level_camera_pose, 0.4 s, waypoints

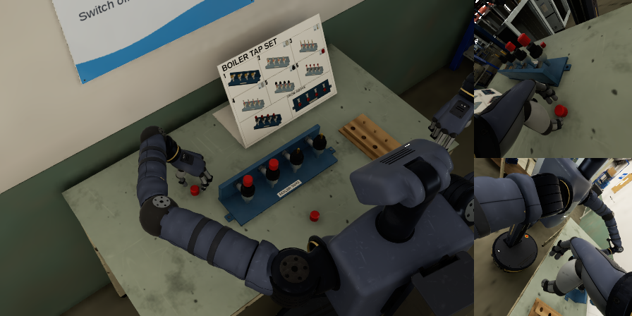R 553 1047 798, 0 100 0, -70 0 -71, 53, tips 15 13 124, 24 81 125, 6 81 125, -10 40 66, -22 39 60. L -129 1295 831, 0 100 0, -99 0 13, 39, tips 15 -20 124, 24 -73 125, 6 -74 126, -10 -40 66, -22 -39 59. Base. Camera 2139, 0 81 58, 100 0 0
R638762450500600500430500429053t500500500i500500500m500500500r500500500l500500500 L468824458500600500401500513039t500500500i500500500m500500500r500500500l500500500 B500500500

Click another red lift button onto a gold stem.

R638762450500600500430500429054i501500500 L468829457500600500401500513039r500500499l501500500
